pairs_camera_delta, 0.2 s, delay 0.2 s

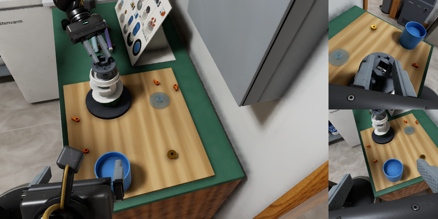R -139 105 464, -11 -25 96, 99 -8 10, 110. L -194 -163 844, 47 88 8, -79 46 -39, 31. Camera 837, 6 -58 -81

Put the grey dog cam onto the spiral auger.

R: position x=+0 y=+0 z=+0 | L: position x=-3 y=+9 z=+13 rotation rx=+0.1 ry=-0.1 rz=-0.3 grip=-30
